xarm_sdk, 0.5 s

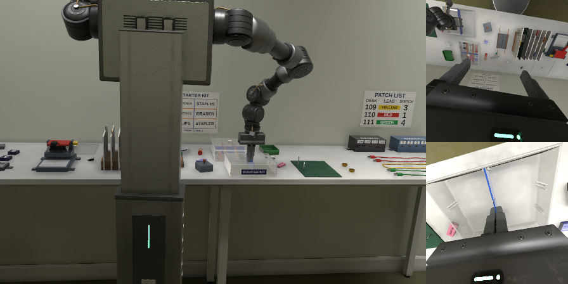R 406 -374 853, 0 0 -100, -12 99 0, 1. L 450 -80 1360, 0 0 -100, 0 100 0, 110. Base. Camera -1426 -158 1431, 96 -2 -27, -1 -100 4
right.set_servo_cartesian([406.0, -373.7, 852.9, -179.8, 0.2, -173.3])
right.set_gripper_position(11)
left.set_servo_cartesian([450.4, -80.5, 1359.7, 179.9, 0.0, -180.0])
left.set_gripper_position(850)
base.move(0.0, 0.0, 0.0)

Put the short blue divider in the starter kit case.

right.set_servo_cartesian([406.3, -374.2, 840.4, -179.8, 0.2, -173.3])
right.set_gripper_position(0)
left.set_servo_cartesian([450.4, -80.4, 1359.7, 180.0, 0.0, -180.0])
